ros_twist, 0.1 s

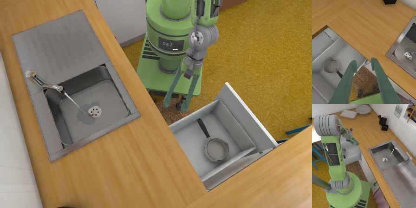R 615 72 1026, 38 -15 -91, -8 -99 13, 56. Camera 957 47 1788, -39 -7 -92, -16 99 -1

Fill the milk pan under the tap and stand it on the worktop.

twist: {linear: {x: 0.007, y: 0.230, z: -0.084}, angular: {x: 0.15, y: 0.02, z: 0.67}}
gripper: {position: 0.056}
